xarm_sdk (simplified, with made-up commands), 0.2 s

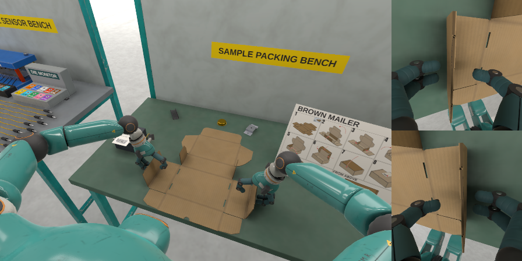R 502 -204 38, 0 36 -93, -1 -93 -36, 50, tips 0 -33 129, 12 35 131, -12 32 130. L 505 190 38, 0 -36 -93, -1 -93 36, 49, tips 0 33 130, 12 -32 131, -12 -35 131. Base. Camera 14 -173 752, 71 26 -65, 34 -94 -1
right.set_servo_cartesian([502.0, -203.5, 38.2, -159.1, 0.3, -0.4])
right.set_gripper_position(334)
right.move_thumb(0.0, -33.3, 129.2)
right.move_index(11.5, 34.5, 131.3)
right.move_middle(-11.5, 32.2, 130.3)
left.set_servo_cartesian([504.8, 189.7, 37.6, 158.8, -0.2, -0.3])
left.set_gripper_position(330)
left.move_thumb(0.0, 32.7, 130.0)
left.move_index(11.5, -31.7, 130.8)
left.move_middle(-11.5, -35.1, 131.3)
base.move(0.0, 0.0, 0.0)

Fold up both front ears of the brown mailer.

right.set_servo_cartesian([492.4, -212.8, 33.5, -160.6, 0.7, -0.4])
right.set_gripper_position(328)
right.move_thumb(0.0, -33.3, 129.1)
right.move_index(11.5, 32.5, 130.6)
right.move_middle(-11.5, 32.6, 130.7)
left.set_servo_cartesian([495.0, 198.4, 32.9, 160.3, 0.0, -0.3])
left.set_gripper_position(323)
left.move_thumb(0.0, 33.1, 130.2)
left.move_index(11.5, -31.1, 130.7)
left.move_middle(-11.5, -33.1, 130.9)
